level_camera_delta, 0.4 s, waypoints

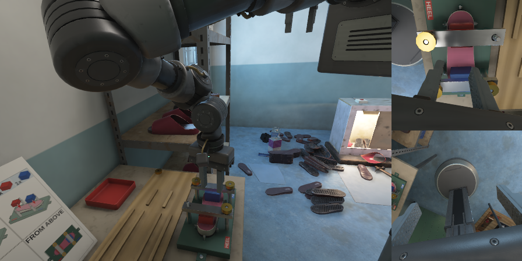R 383 -49 799, 0 100 0, 88 0 48, 110. L 25 350 440, 0 100 1, -87 -1 49, 37. Base. Camera 488, -2 38 92, 100 6 0

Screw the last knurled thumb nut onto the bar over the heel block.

R499500500 L441500571500391499500 B500500500
